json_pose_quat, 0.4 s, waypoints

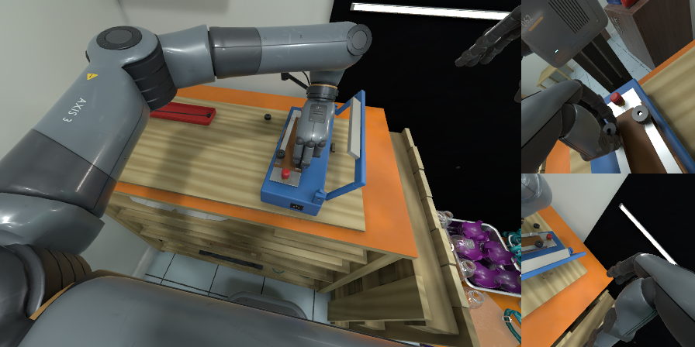R 522 -303 320, 0 0 -100, 97 26 0, 96, tips 17 -13 122, 29 106 123, 6 107 125, -18 107 121. L 472 -20 112, 0 0 -100, 100 -2 0, 16, tips 17 -30 123, 25 -62 125, 6 -63 124, -14 -42 57. Base. Camera 123 15 482, 59 12 -80, 19 -98 0
{"right": {"position": [0.522, -0.303, 0.320], "rotation": [0.000, 0.609, 0.793, -0.002], "gripper": 0.096, "thumb": [0.017, -0.013, 0.122], "index": [0.029, 0.106, 0.123], "middle": [0.006, 0.107, 0.125], "ring": [-0.018, 0.107, 0.121]}, "left": {"position": [0.472, -0.020, 0.112], "rotation": [0.000, 0.714, 0.700, 0.000], "gripper": 0.016, "thumb": [0.017, -0.030, 0.123], "index": [0.025, -0.062, 0.125], "middle": [0.006, -0.063, 0.124], "ring": [-0.014, -0.042, 0.057]}, "base": [0.000, 0.000, 0.000]}

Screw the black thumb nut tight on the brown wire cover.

{"right": {"index": [0.029, 0.106, 0.124]}, "left": {"position": [0.473, -0.020, 0.112], "rotation": [0.001, 0.585, 0.811, 0.001], "gripper": 0.022, "thumb": [0.017, -0.026, 0.124], "index": [0.025, -0.065, 0.125], "middle": [0.006, -0.066, 0.125], "ring": [-0.013, -0.041, 0.057]}}
